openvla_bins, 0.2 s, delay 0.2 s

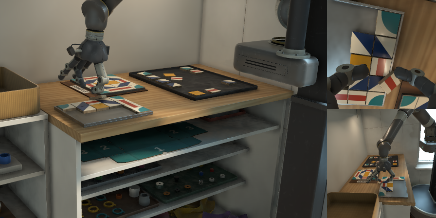R -258 -68 1617, -16 94 30, -69 -32 65, 43, tips 0 -34 159, 30 124 157, 0 32 161, -30 124 157. Base. Camera 498, 4 -95 -30

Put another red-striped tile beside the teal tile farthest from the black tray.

129 126 132 132 172 137 82 128 128 127 128 128 128 128 128 128 128 128 128 128 128 128
